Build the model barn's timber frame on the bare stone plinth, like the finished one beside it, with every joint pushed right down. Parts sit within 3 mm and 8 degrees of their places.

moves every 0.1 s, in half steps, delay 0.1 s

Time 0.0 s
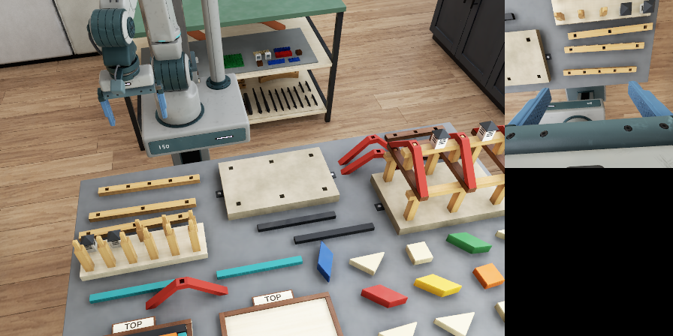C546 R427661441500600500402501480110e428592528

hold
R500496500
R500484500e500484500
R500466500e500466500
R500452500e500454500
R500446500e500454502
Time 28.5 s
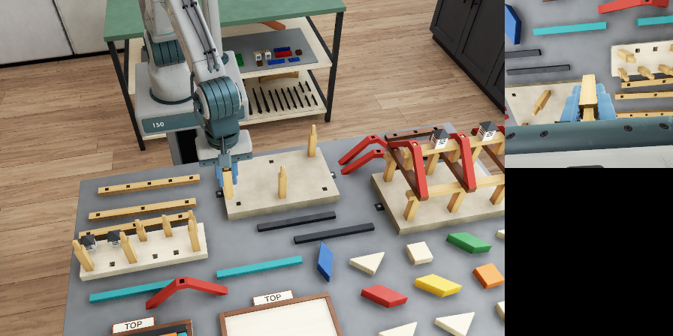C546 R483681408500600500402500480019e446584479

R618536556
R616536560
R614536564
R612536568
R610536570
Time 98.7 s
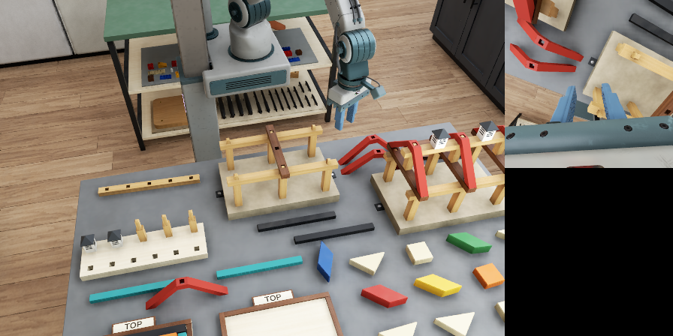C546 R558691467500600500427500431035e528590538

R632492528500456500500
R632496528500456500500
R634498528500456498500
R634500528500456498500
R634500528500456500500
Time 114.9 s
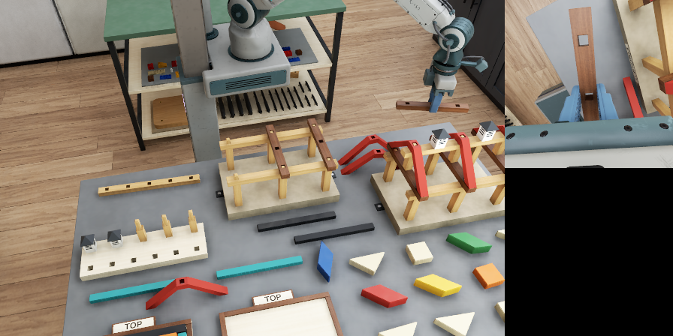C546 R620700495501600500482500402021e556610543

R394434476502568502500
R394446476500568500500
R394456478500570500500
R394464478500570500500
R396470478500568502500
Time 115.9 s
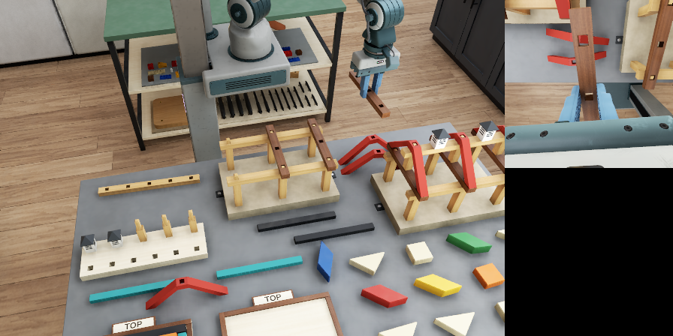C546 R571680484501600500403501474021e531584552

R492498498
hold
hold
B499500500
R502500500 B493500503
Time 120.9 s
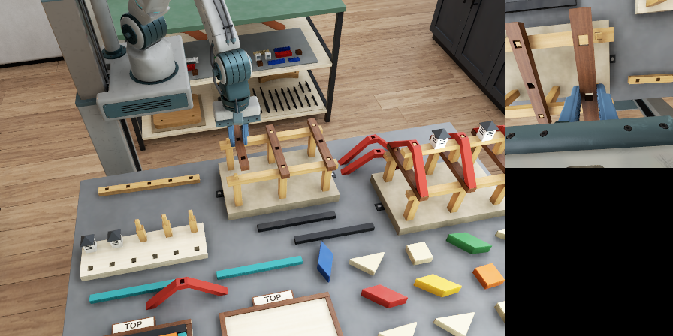C546 R483694452500600500402500480021e450587519

R484532498
R496532500
R498530500
R498530500
R500532500
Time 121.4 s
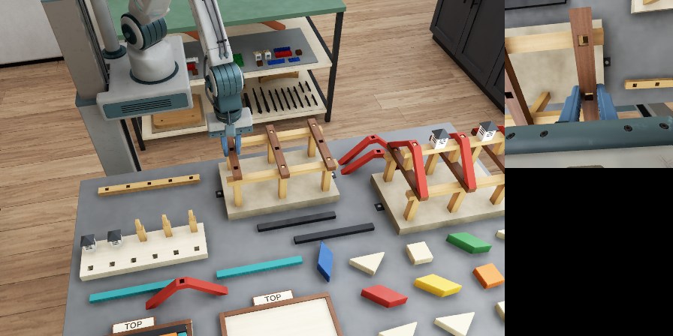C546 R479702452500600500402500480021e451589515

R502532500
R502530500
R500522500
hold
hold
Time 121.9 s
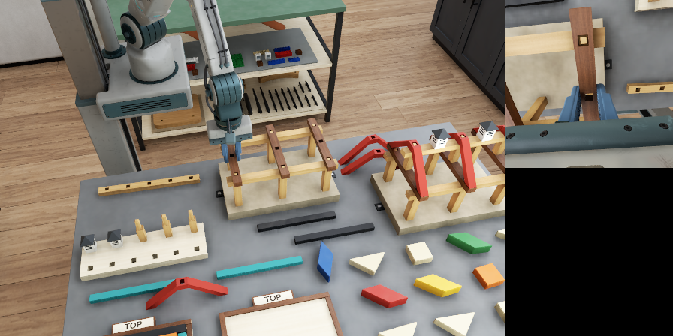C546 R478707451500600500402500480021e453592513

R500508502
R500500502500500500514
hold
R500498500
hold
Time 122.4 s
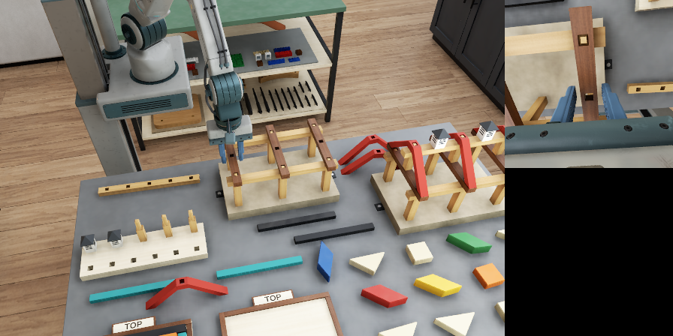C546 R478707452501600500402500480035e452591513

R500496500
R500484500
R500470500
R498454498
R494446494500500500496
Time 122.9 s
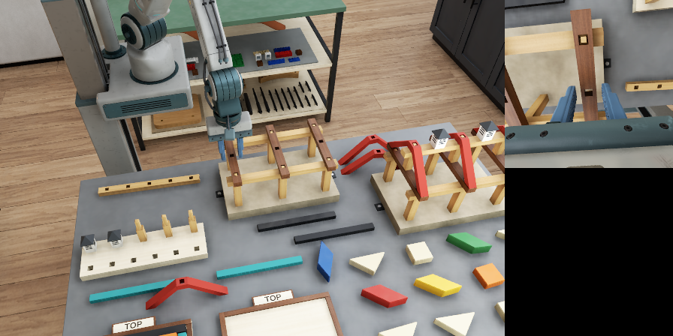C546 R478703452500600500402500480035e451590514

R480454480
R462474464
R440498442
R424514424
R414524416
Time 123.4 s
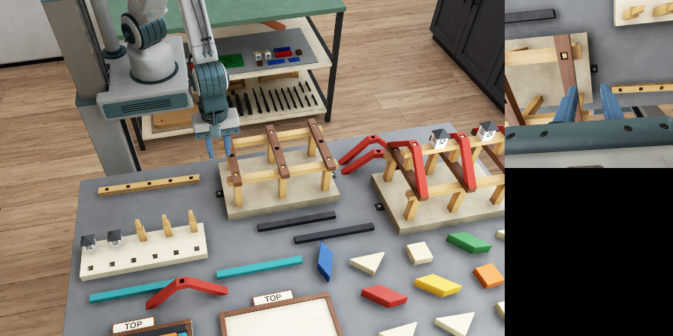C546 R469696442500600500402500480031e447588513

R412530416
R412536418
R414538418
R418536420
R426530428
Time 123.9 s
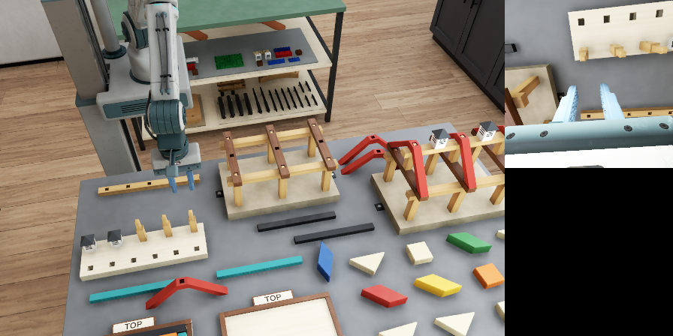C546 R447704421501600500402501480031e440597496

R446522448
R466514468
R484508486
hold
hold
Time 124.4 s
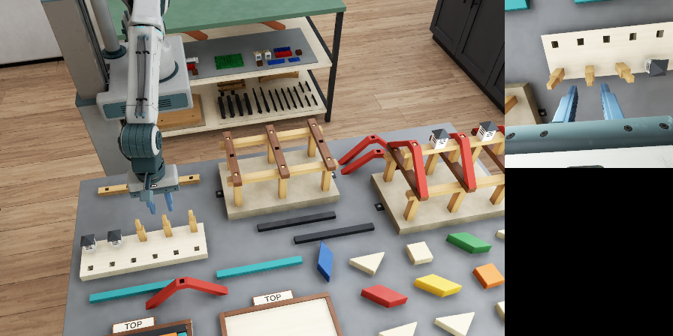C546 R436709410501600500402501480031e435605486

hold
hold
R500514500
R498532498
R498562498
R498582500
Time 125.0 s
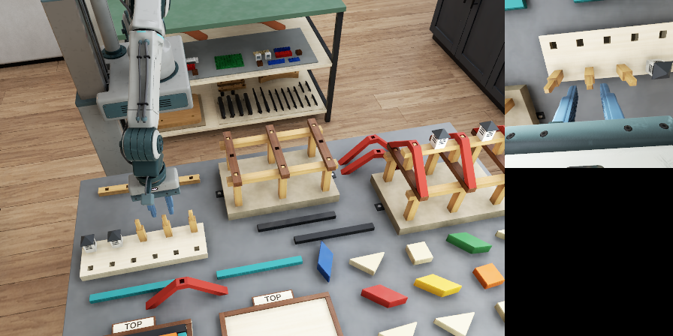C546 R436713410501600500402501480031e435607485

R500586502
R500574500500498500500
R500552500
R500532500
R502514500
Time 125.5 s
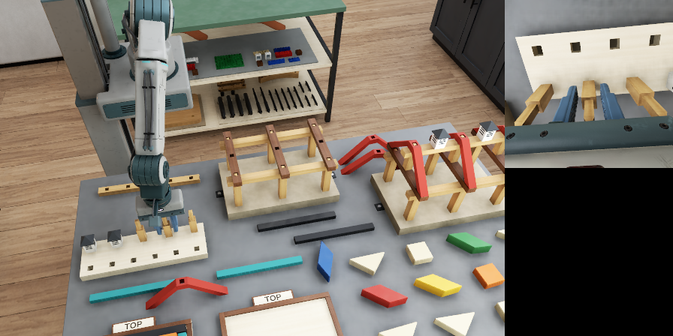C546 R436731410500600500402500480031e436616478

hold
R500500500
R500500502500500500469
hold
R500498500
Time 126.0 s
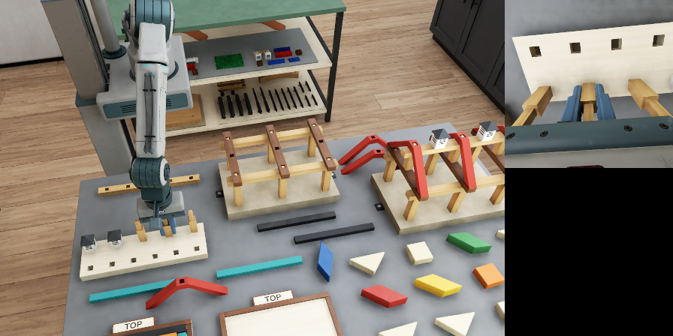C546 R436733410500600500402500480017e436618478

hold
hold
R500500500
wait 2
R500484500
R500464500
R500432500
R502408502
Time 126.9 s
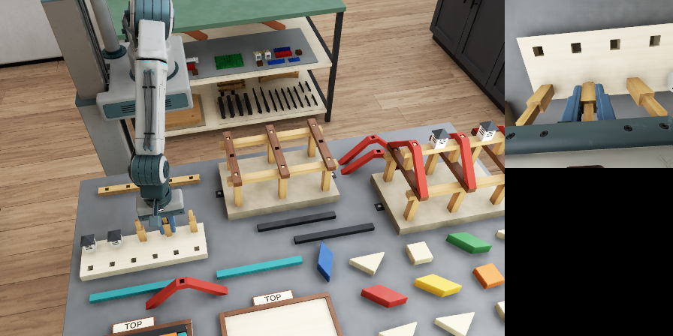C546 R436729410501600500402501480017e436616479

R510384506
R520378512
R536384518
R554398526
R578422540
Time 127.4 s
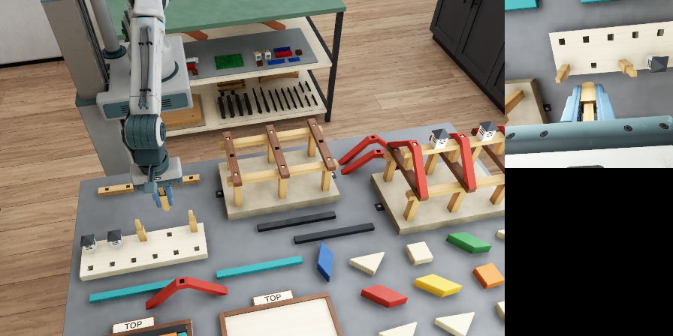C546 R440702412501600500402501480017e436601490

R596442550
R608452556
R612456556500502500500
R614468558
R616480560
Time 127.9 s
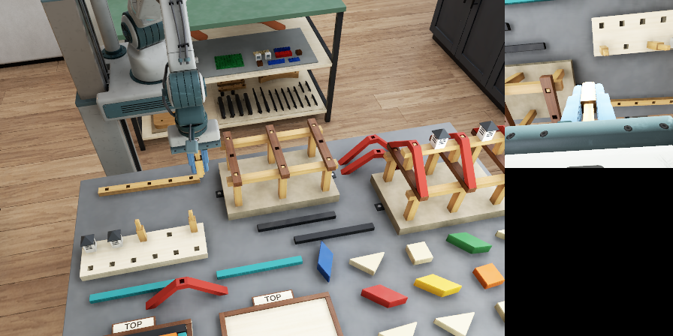C546 R464685425500600500402500480017e444593504

R618492560
R618498558
R618500560
R618500560
R618500560
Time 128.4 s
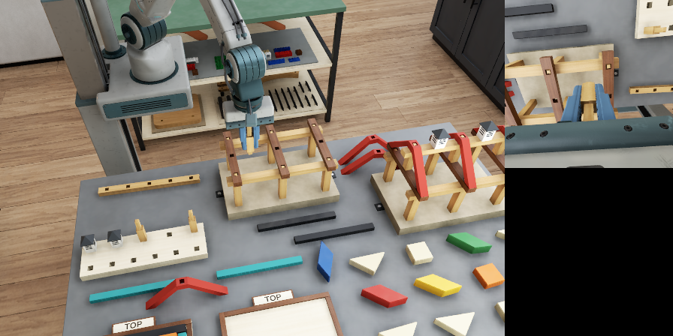C546 R494683441500600500402500480017e455593513

R618500560
R616502560
R616500560
R608504556
R594508548
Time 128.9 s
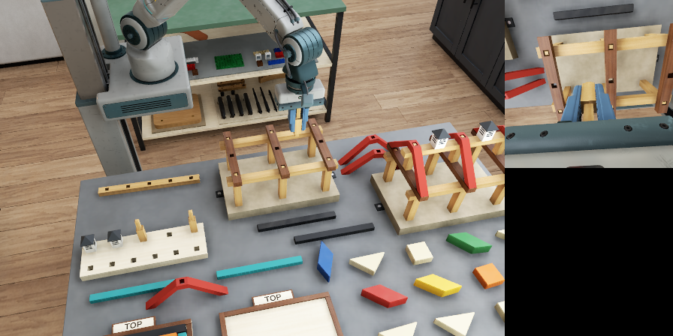C546 R524683456500600500402500480017e468600519

R564516532
R536522518
R514516506
hold
hold
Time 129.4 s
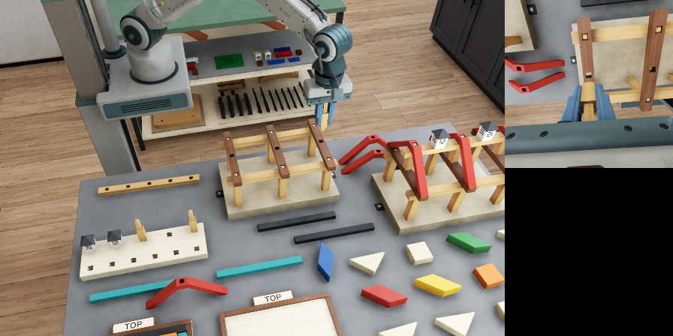C546 R539687464500600500402500480017e476607521

hold
R498500500
R498504500
R500516500
R500530500
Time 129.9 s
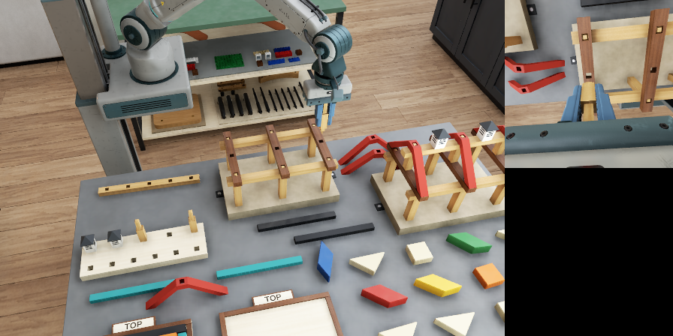C546 R539687464500600500402500480017e476607521

R500542502
R500546502
R500544502
R502538500
R500530500
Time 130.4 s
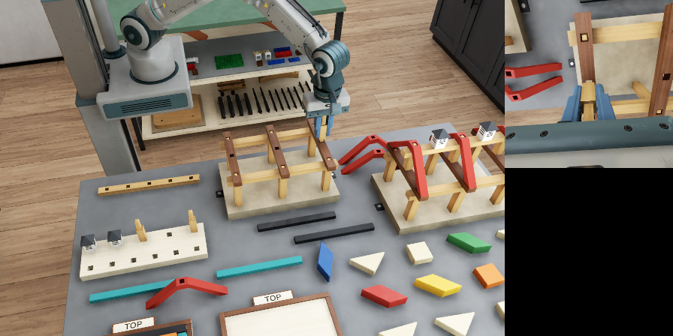C546 R539698464500600500402500480017e478610520

R500530502
R500526500
hold
hold
R500508502
R500502502502500500515
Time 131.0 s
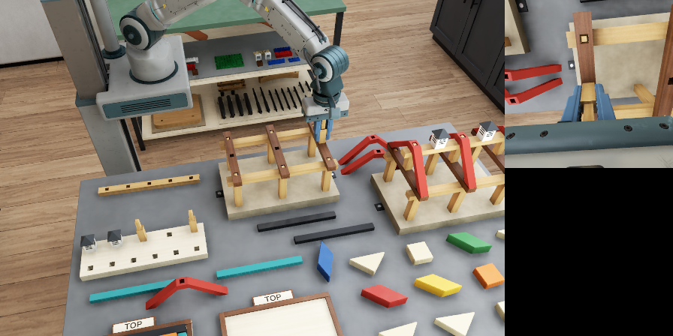C546 R539700464500600500402500480017e479612519

R500500502
hold
R500498500
R500496500
R500484500
